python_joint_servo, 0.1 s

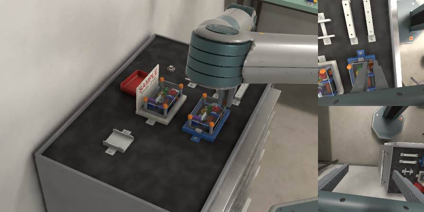R joints -41 137 78 106 -50 101 -116, 471 -225 417, 0 0 -100, 0 100 0, 128. L joints 108 50 -117 134 -91 72 -4, 442 238 60, 0 0 -100, -100 -9 0, 15. Torso joints 789. Base. Camera 121 1153 858, 38 -65 -66, -85 -53 3
right.servo_j([-0.723, 2.397, 1.359, 1.853, -0.876, 1.760, -2.032])
right.gripper.move(0.128)
left.servo_j([1.884, 0.879, -2.049, 2.341, -1.594, 1.265, -0.066])
left.gripper.move(0.015)
torso.move(0.789)
base.move(0.000, 0.000, 0.000)

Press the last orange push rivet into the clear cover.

right.servo_j([-0.724, 2.397, 1.358, 1.853, -0.877, 1.759, -2.033])
left.servo_j([1.894, 0.880, -2.043, 2.342, -1.579, 1.271, -0.069])
left.gripper.move(0.025)
